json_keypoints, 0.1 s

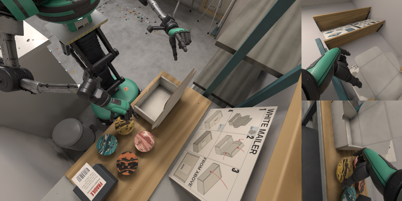R 537 -199 84, 30 -26 -92, 65 76 0, 72, tips 15 -12 123, 16 105 124, 6 43 75, -10 40 66, -21 39 60. L 565 142 262, 75 -50 -44, -37 24 -90, 72, tips 15 12 123, 15 -105 124, 6 -44 74, -10 -40 66, -21 -39 60. Base. Camera 752 -286 715, -26 34 -90, 75 66 4
{"right": {"points": [500.4, -168.5, 194.6, 507.1, -234.3, 84.5, 566.5, -164.5, 84.5], "thumb": [15.1, -12.3, 123.0], "index": [15.6, 105.5, 123.8], "middle": [6.3, 43.4, 74.6], "ring": [-9.9, 40.0, 66.2], "little": [-21.2, 39.1, 60.1]}, "left": {"points": [475.0, 201.4, 314.7, 548.3, 152.9, 221.0, 581.9, 131.1, 303.8], "thumb": [15.1, 12.3, 123.0], "index": [15.1, -105.4, 123.7], "middle": [6.1, -43.9, 74.1], "ring": [-9.8, -40.2, 66.3], "little": [-21.3, -39.0, 59.7]}, "base": [0.0, 0.0, 0.000]}

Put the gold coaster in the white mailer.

{"right": {"points": [503.0, -172.2, 180.2, 509.7, -238.1, 70.1, 569.1, -168.2, 70.2], "thumb": [14.9, -12.0, 123.1], "index": [15.5, 105.6, 124.0], "middle": [6.3, 43.4, 74.5], "ring": [-10.2, 39.8, 67.0], "little": [-21.0, 39.2, 60.0]}, "left": {"points": [474.9, 201.5, 314.6, 548.4, 152.8, 221.2, 581.9, 131.1, 303.7], "thumb": [15.0, 12.0, 123.1], "index": [15.5, -105.7, 124.2], "middle": [6.1, -43.9, 74.0], "ring": [-9.9, -40.0, 66.8], "little": [-21.3, -39.4, 59.6]}, "base": [0.1, -0.1, 0.000]}
